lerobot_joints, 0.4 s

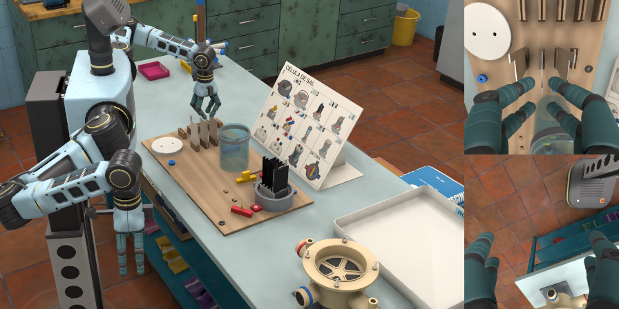R joints 108 147 -80 136 -86 115 79, 131 -489 319, 0 0 -100, 0 100 0, 112, tips 19 -66 131, 19 66 131, -19 66 131, -19 -66 131. L joints 82 96 -98 117 -97 76 46, 352 427 169, 0 0 -100, 91 41 0, 15, tips 19 16 131, 19 -16 131, -19 -15 131, -19 15 131. Torso joints 823. Base. Camera 248 -1570 1248, 8 84 -53, 100 -10 0
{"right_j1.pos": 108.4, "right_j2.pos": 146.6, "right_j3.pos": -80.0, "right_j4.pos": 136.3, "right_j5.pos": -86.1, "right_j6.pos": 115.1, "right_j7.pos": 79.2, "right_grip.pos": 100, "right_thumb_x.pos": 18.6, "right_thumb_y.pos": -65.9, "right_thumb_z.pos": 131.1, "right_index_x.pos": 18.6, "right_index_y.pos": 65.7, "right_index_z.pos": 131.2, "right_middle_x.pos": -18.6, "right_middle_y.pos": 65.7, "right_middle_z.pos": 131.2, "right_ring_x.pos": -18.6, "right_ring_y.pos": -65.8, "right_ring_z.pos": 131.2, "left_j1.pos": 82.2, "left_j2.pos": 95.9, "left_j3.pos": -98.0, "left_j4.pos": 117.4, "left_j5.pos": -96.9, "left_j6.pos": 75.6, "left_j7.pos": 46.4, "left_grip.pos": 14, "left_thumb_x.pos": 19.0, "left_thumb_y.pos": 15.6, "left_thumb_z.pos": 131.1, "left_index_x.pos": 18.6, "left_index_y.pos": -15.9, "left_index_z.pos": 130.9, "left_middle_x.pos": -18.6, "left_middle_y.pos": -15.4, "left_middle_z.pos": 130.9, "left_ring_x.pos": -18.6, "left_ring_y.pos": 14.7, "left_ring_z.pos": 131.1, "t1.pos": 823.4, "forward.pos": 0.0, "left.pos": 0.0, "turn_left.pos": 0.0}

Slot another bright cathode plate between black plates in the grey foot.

{"right_j1.pos": 108.4, "right_j2.pos": 146.6, "right_j3.pos": -80.0, "right_j4.pos": 136.3, "right_j5.pos": -86.1, "right_j6.pos": 115.1, "right_j7.pos": 79.2, "right_grip.pos": 100, "right_thumb_x.pos": 18.6, "right_thumb_y.pos": -65.8, "right_thumb_z.pos": 131.2, "right_index_x.pos": 18.6, "right_index_y.pos": 65.7, "right_index_z.pos": 131.2, "right_middle_x.pos": -18.6, "right_middle_y.pos": 65.7, "right_middle_z.pos": 131.2, "right_ring_x.pos": -18.6, "right_ring_y.pos": -65.7, "right_ring_z.pos": 131.2, "left_j1.pos": 78.0, "left_j2.pos": 92.6, "left_j3.pos": -101.3, "left_j4.pos": 113.5, "left_j5.pos": -98.7, "left_j6.pos": 68.9, "left_j7.pos": 47.0, "left_grip.pos": 10, "left_thumb_x.pos": 18.9, "left_thumb_y.pos": 14.6, "left_thumb_z.pos": 131.2, "left_index_x.pos": 18.6, "left_index_y.pos": -14.1, "left_index_z.pos": 131.2, "left_middle_x.pos": -18.6, "left_middle_y.pos": -14.5, "left_middle_z.pos": 131.2, "left_ring_x.pos": -18.6, "left_ring_y.pos": 14.7, "left_ring_z.pos": 131.4, "t1.pos": 823.4, "forward.pos": -0.1, "left.pos": 0.2, "turn_left.pos": 0.0}
